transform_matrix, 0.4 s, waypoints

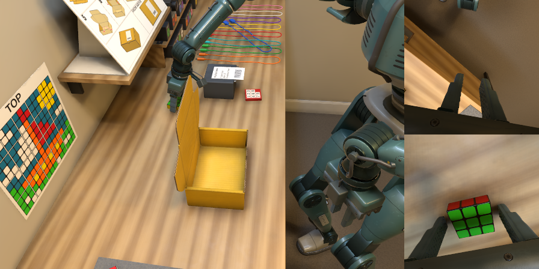R 507 -465 797, 17 -13 -98, 64 77 1, 79. L 336 203 922, -1 0 -100, -1 100 0, 26. Base. Camera 709 490 1553, -20 -69 -69, -94 34 -6
right matrix: -0.753 0.637 0.166 0.507 0.623 0.771 -0.130 -0.465 -0.211 0.006 -0.978 0.797; gripper: 0.079
left matrix: -1.000 -0.006 -0.009 0.336 -0.006 1.000 -0.004 0.203 0.009 -0.004 -1.000 0.922; gripper: 0.026
base: 0.000 0.000 0.000

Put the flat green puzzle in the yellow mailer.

right matrix: -0.753 0.636 0.167 0.507 0.623 0.772 -0.129 -0.464 -0.211 0.006 -0.978 0.797; gripper: 0.052
left matrix: -1.000 -0.006 -0.009 0.336 -0.006 1.000 -0.005 0.203 0.009 -0.005 -1.000 0.921
